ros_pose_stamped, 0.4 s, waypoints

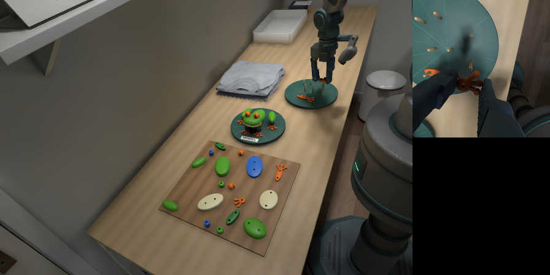R 282 -362 118, -10 4 -99, -94 32 11, 35. Base. Camera 302 673 748, 38 -65 -66, -92 -35 -18
pose: {position: {x: 0.2819, y: -0.3617, z: 0.1182}, orientation: {x: 0.582, y: -0.811, z: -0.045, w: 0.028}}
gripper: {position: 0.0354}
base: {forward: 0.0000, left: 0.0000, turn_left: 0.000}

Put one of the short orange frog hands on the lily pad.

pose: {position: {x: 0.2731, y: -0.3754, z: 0.1084}, orientation: {x: 0.558, y: -0.828, z: -0.046, w: 0.029}}
gripper: {position: 0.0306}
base: {forward: 0.0000, left: -0.0002, turn_left: 0.000}
